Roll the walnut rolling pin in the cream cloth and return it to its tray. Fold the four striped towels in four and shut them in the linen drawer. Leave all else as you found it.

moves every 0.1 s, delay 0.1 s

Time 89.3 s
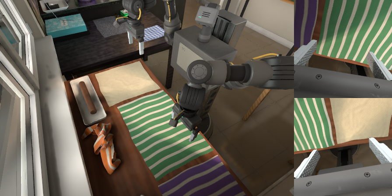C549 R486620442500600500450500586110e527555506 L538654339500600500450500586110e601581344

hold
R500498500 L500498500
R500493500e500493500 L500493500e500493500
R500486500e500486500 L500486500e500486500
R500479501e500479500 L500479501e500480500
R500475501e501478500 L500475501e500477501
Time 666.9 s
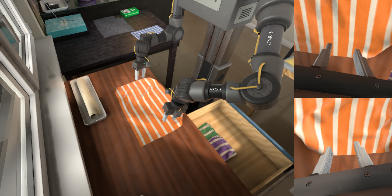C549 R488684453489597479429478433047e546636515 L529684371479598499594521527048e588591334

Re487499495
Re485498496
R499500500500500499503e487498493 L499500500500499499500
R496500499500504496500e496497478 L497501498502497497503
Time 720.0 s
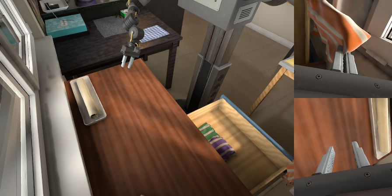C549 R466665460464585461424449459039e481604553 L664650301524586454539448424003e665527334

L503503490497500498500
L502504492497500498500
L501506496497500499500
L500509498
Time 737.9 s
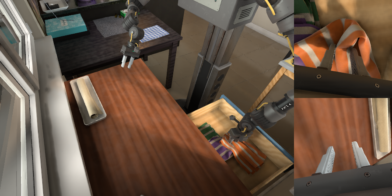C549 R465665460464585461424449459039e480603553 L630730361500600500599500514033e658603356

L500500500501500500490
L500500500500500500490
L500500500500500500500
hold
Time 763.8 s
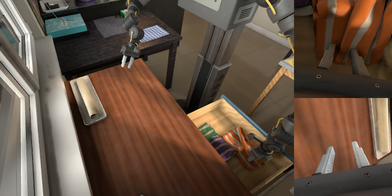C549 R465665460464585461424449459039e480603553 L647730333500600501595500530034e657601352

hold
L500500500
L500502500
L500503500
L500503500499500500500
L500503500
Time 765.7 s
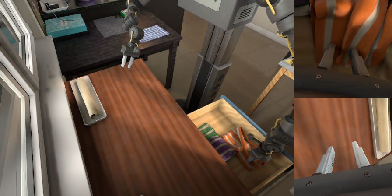C549 R465665460464585461424449459039e480603553 L647731333500600500595500530034e655603354

L501500500500500500496
hold
L501500500500500500494
hold
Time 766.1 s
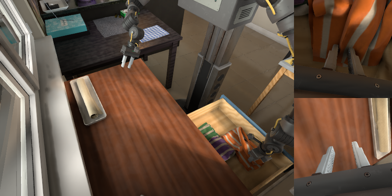C549 R466665460464585461424449459039e480603553 L648731333500600500596500529022e656603354

L502500501500500500494
L502500501
L503500501500500500496
hold
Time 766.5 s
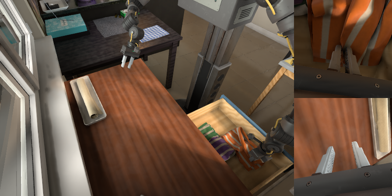C549 R465665460464585461424449459039e480603553 L648731333500600500596500529010e656603354

L502500500
L501500500
L502500500
L501499500
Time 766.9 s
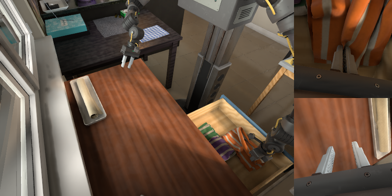C549 R465665460464585461424449459039e480603553 L649731333500600500596500529004e656602354

hold
L500500500500500500495
L500500500
L501497501
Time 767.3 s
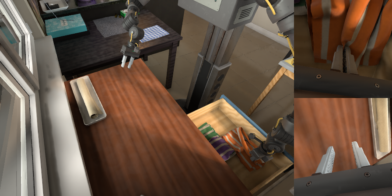C549 R466665460464585461424449459039e480603553 L649731333500600500596500529004e656602354

L502493501500499500500
L504488501
L505485501500498500500
L507484501500498500500
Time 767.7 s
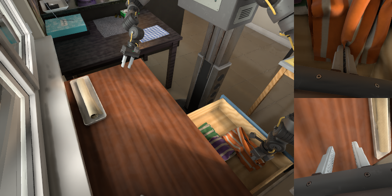C549 R465665460464585461424449459039e480603553 L650729334500600500595500530002e659599353

L508486502500498500500
L510488502501498499500
L511490502501497498500
L513492503501496497500
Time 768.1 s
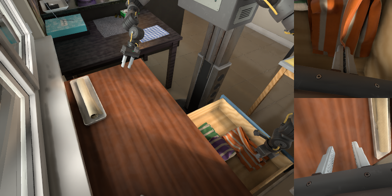C549 R466665460464585461424449459039e480603553 L653723334501600500595499533002e663593350

L515493504501496497500
L517494505502496497500
L516495505502496497500
L515496505502496496500
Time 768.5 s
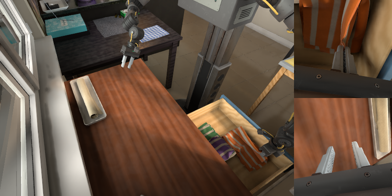C549 R465665460464585461424449459039e480603553 L659720336505600502593495538002e665590350

L513497504502496495500
L510500503503497493500
L508504503504498491500
L507508503505498489500
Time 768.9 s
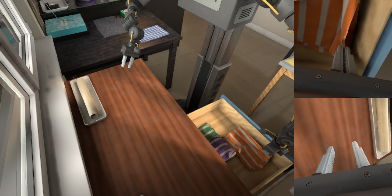C549 R466665460464585461424449459039e480603553 L664719337511599505590488542002e665589349

L507511502505498489500
L505511502505498489500
L503511502505498489500
L501511501504499490500
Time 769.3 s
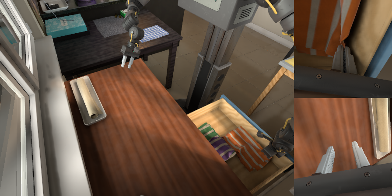C549 R465665460464585461424449459039e480603553 L667723338525596513586472543002e658597350

L500511500504500492500
L500510500504500493500
L500509500503500493500
L500507501503500493500
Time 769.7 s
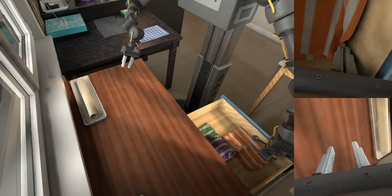C549 R466665460464585461424449459039e480603553 L667727339535592519582460542002e645607352

L500505500502500495500
L499503500501500497500
hold
hold
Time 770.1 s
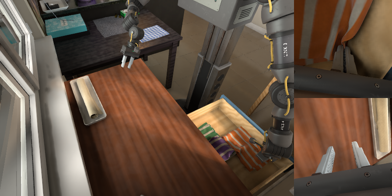C549 R465665460464585461424449459039e480603553 L667729338542588521579453541002e633614354

hold
L500500500500500500510
L499500499
L498499499
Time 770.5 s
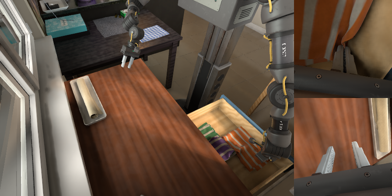C549 R466665460464585461424449459039e480603553 L667729339542588521578453540002e632615355

L498499499
L499498499
L500498500
L501494499
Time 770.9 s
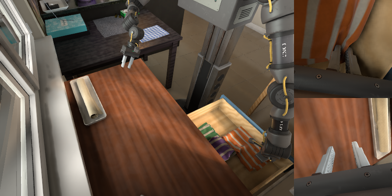C549 R465665460464585461424449459039e480603553 L667729338542588521578453540012e632614354

L501490499
L501485498
L501482499
L500477499
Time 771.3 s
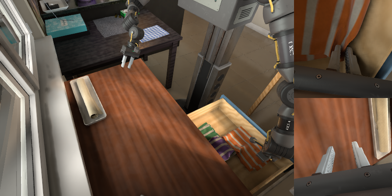C549 R465665460464585461424449459039e480603553 L667726338542588521578453540012e640609351

L499475499500500501500
L497479499499500503500
L495483499498500505504
L491481499497500507500
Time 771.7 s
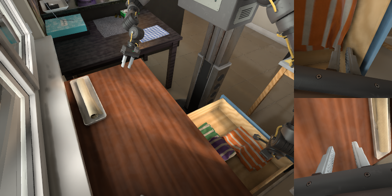C549 R465665460464585461424449459039e480603553 L666716337541589520579454541012e650599346

L488474498496500509505
L486469498496499510500
L485466498496499510504
L484467498495500510500
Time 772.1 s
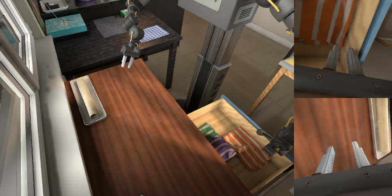C549 R466665459464585461424449459039e480603553 L663708337533593516583464542020e659585342

L485471499495500510504
L489478499496500508500
L492485499498500507500
L496492500499500504500
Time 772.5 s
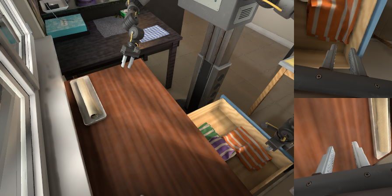C549 R465665460464585461424449459039e480603553 L656695336519598509587479545028e663568337

L499497500
hold
hold
hold
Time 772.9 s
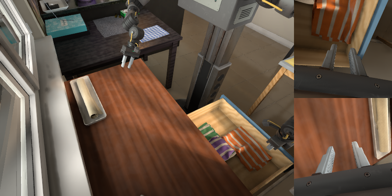C549 R466665460464585461424449459039e480603553 L655693336516598508588482545028e664565336

L498497500499502501500
L495492499498505501503
L490486497497507501500
L484481495497509501504
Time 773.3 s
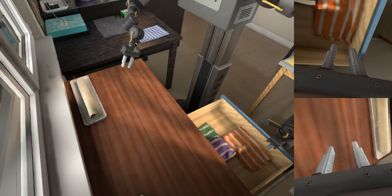C549 R466665459464585461424449459039e480603553 L654691336515599506590484541028e663563335

L480476494497510501500
L477473493496510502500
L475471492496510502500
L473471492496510502503
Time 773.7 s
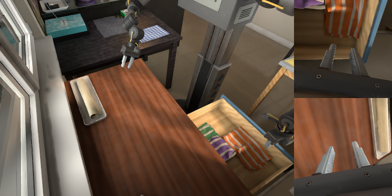C549 R465665459464585461424449459039e480603553 L646681333513599499595488530032e660555331

L472472491496511502500
L472475492496511501500
L471478491496510501500
L470480491496510501500
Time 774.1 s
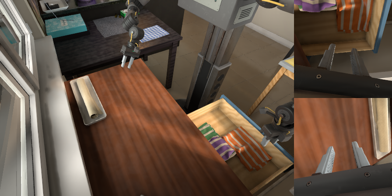C549 R465665460464585461424449459039e480603553 L635670329511599491598491516035e656546328

L468481490496510502500
L464481490497510502500
L462481489497510502500
L459481489496510501500
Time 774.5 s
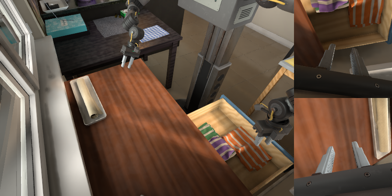C549 R466665460464585461424449459039e480603553 L621663325506599485600494502035e655544327

L458481489496510501500
L456481488496510501500
L455482487496510502500
L454483487496510502500e485540501
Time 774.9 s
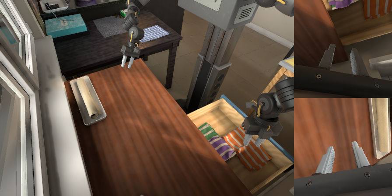C549 R466665460464585461424449459039e480603553 L604655321502598479599495488035e655554328

L453483487496510501500e475531495
L451483486496510501500e467524492
L451484486496510501500e465516490
L452485487496510502500e464507490
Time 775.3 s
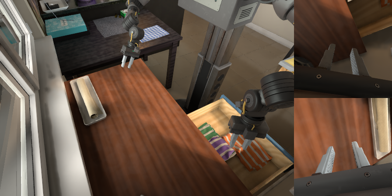C549 R466665460464585461424449459039e480603553 L585648315497597474597497475035e647567327

L453486487495510502500e464500489
L455486487495510502500e466498491
R499500500 L456487487496510502500e467499493
R498500499 L457488488497510501500e469496493
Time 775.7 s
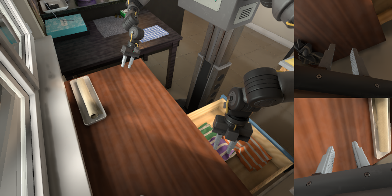C549 R465665460464585461424449459039e480604553 L566642310491595469592497462035e633568323

R496499497 L457490488496510501500e469493493
R494499496 L457490487496509502500e471491494
R492499495 L455490487496509502500e469490495
R491498495 L453490486497509502500e468486495
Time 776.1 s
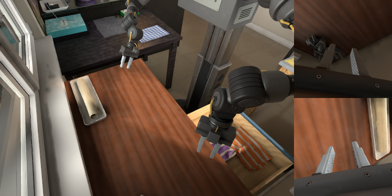C549 R464665458464585461424450459039e480603552 L549638305485593466586496450035e620566321

R489498494 L452490486496510502500e466487497
R487498493 L452490485496509502500
R487498492 L450490485496510502500
R487498493 L451491485496509502500
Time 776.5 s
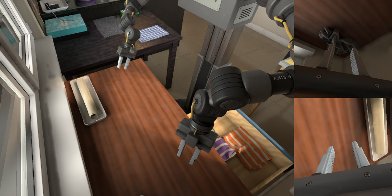C549 R459665456464585461424449459039e478603549 L530634299478591464579495439035e606562319

R487498492 L452492486496509502500
R487498492 L454492486496509502500
R487498493 L457493487496509501500
R488498494500500499500 L459494488497509501500
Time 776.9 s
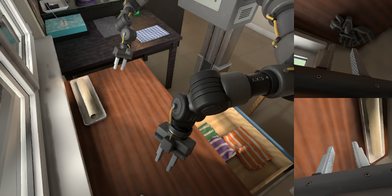C549 R454664453464585461424450459039e476602545 L511631293472588463571493430035e593562321

R489498494 L463495489497508502500
R490498494 L467495490497508502500
R491498495 L473496492497507502500
R493498495 L478496494497507502500
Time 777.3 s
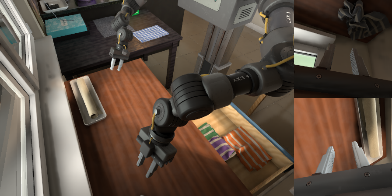C549 R449663450465585461423450459039e475601542 L496629288466587463562491422035e581561324

R495499497 L485498496497506501500
R497499498 L490499497498505501500
L495499499
hold
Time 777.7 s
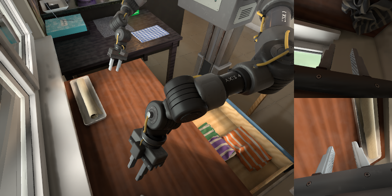C549 R447663449465585461423450459039e474601541 L490628287462585463556489418035e576560326

hold
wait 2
L500501500
Re498501500 L500504500e500506500
Re497503500 L500507500e500509500
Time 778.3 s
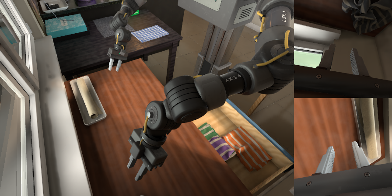C549 R447663449465585461423450459039e474601541 L490628287462585463556489418035e576560326

Re496505499 L501509500e501511500
R499498500e496506498 L500511500e500511500
Re495508498 L500514500e500514500
Re494509497 L500515500e500516500
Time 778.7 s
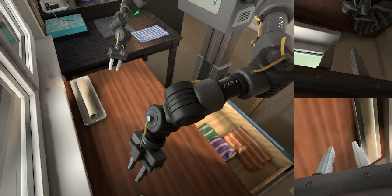C549 R447663449465585461423450459039e473602540 L490633287462585463556489418035e576564326

Re493510496 L500517500e501518500
Re492511495 L501519500e500519500
Re492511494 L500521500e500520500
Re492511494 L500521500e500521500
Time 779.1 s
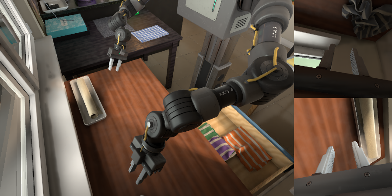C549 R447663449465585461423450459039e470607539 L490640287462585463556489418035e576571326

Re492510493 L500522500e500523500
Re491510493 L500523500e500523500
Re491510492 L500524500e500523500
Re491509492 L500524500e500523500
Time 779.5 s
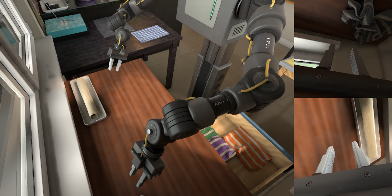C549 R447663449465585461424450459039e467611537 L490649287462585463556489418035e576580326

Re491508492 L500523500e501523500
Re490505493 L500523500e501523500
Re488499495 L500522500e500522500
Re486494496 L500520500e500521500
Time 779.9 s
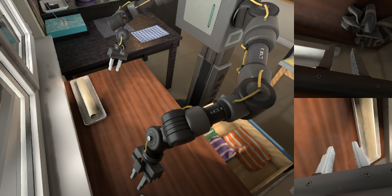C549 R447663449465585461423450459039e463614535 L490659287462585463556489418035e576590326

Re486493497 L500518500e501520499
Re488494497 L501517500e501520499
R500500500e491494498 L501515500e501517500
Re494495498 L500513500e500513500
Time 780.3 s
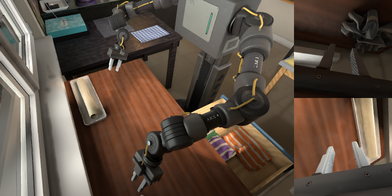C549 R447663449465585461423450460039e458612533 L490666286462585463556489418035e576598326

R501501500e495496499 L500511501e500510500
Re496498499 L500509501e500510501
L500506500e500506500
hold
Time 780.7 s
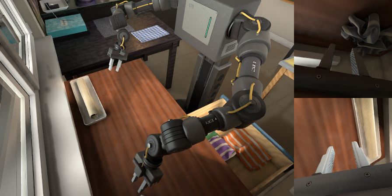C549 R447663449465585461423450459039e456610533 L490670287462585463556489418035e576603326

hold
hold
L499500498500499501500
L496500496501497501500
L493500492502496502500
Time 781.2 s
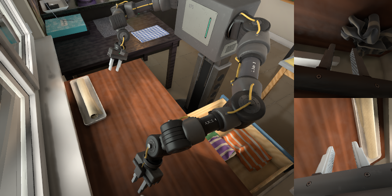C549 R447663449465585461423450459039e456610533 L490671286462585463556490418035e576603326

L489499490502495503500
L487499487502494503500
L487499486502494503500
L487499486502494503500
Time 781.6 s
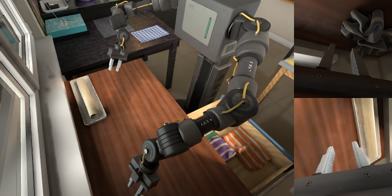C549 R447663449465585461423450459039e456610533 L487671283461584463561493421035e571603329

L489499488502494503500
L491499491501495502500
L494499493501496502500
hold
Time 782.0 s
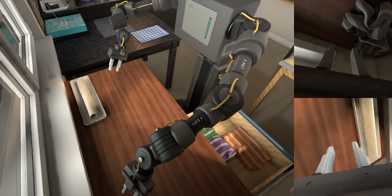C549 R447663449465585461423450459039e456610532 L482670278461584462568498427035e562602333

hold
hold
hold
R500502500 L500503500
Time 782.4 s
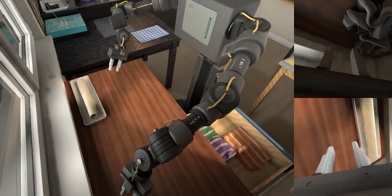C549 R447663449465585461423450459039e456611533 L481670276461584462570500428035e560601335

R500509500e500507501 L500509500e500510500
R500518500e500516501 L500518500e500518500
R500525500e500524501 L500525500e500524500
R500526500e501526501 L499527500e499525501
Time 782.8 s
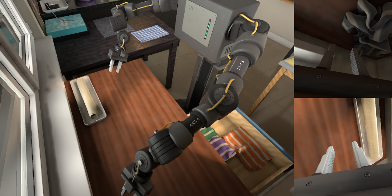C549 R447665449465585461423450459039e456614533 L481673276461584462570500428035e560605335

R500525500e501525501 L499525500e500524501
R500520500e500521500 L500520500e501521499
R500513500e498515499 L500512500e502516498
hold
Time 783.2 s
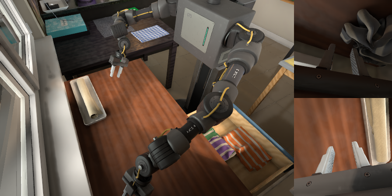C549 R447677449465585461423450459039e456624533 L481684276461584462570500428035e560615335

L500500500
hold
hold
hold
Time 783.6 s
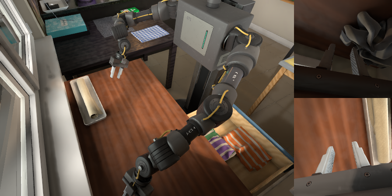C549 R447678449465585461423450459039e455625532 L481685276461584462570500428035e560616335

L500504500
L499507499
L499512498
L497515498
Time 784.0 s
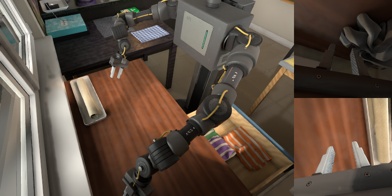C549 R447678449465585461423450459039e455625532 L481687276461584462570500428035e559617335

L496516497
L495515497500500501500
L496514499e486507515
L499511500e502510502
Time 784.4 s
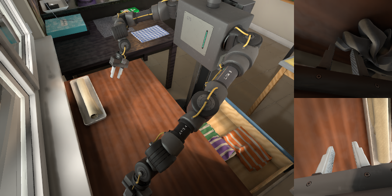C549 R447678449465585461423450459039e455625532 L480692275461584462570500428035e550619343

L504509499501499499500e507508496
Le504505498
hold
hold
